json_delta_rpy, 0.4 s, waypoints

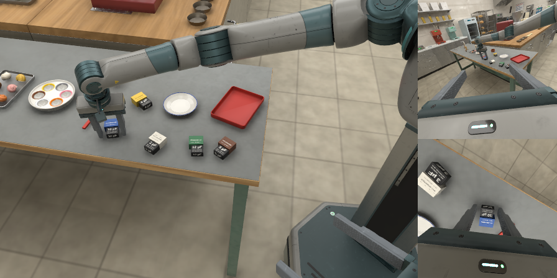R 631 -715 20, -9 -15 -98, 86 -52 0, 62. L 589 -4 306, -2 -97 -23, -100 3 -4, 128. Camera 880 86 843, -42 -52 -74, -77 63 0

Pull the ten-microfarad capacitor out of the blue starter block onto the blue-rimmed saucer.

{"right": {"position": {"x": -0.3, "y": -0.2, "z": -3.0}, "rotation": {"roll": 0.1, "pitch": 0.2, "yaw": 0.0}, "grip": 0.17}, "left": {"position": {"x": -0.1, "y": 0.1, "z": 0.0}, "rotation": {"roll": -0.1, "pitch": 0.0, "yaw": 0.0}}}
